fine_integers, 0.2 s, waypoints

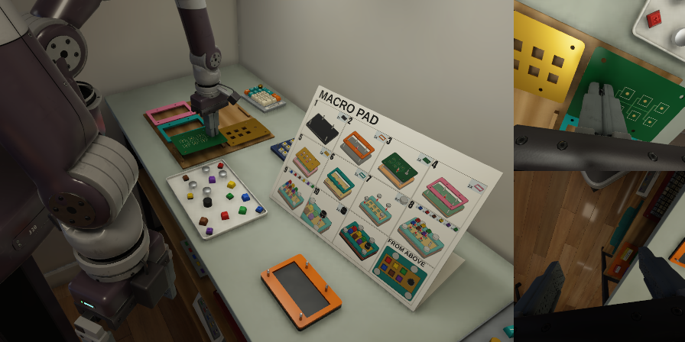R 326 -187 242, -1 0 -100, 30 95 0, 94. L 255 513 60, -1 -1 -100, -63 -78 1, 5. Base. Camera 501 -426 683, -10 77 -63, 99 12 -1
32637,-18745,24184,-4745,-30963,40,9400,25499,51327,6012,29570,-10398,-72,454,0,0,0

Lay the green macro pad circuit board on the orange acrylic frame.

32620,-18798,24177,-4745,-30956,11,9400,27856,47247,7515,28766,-12433,-83,0,-18,16,1
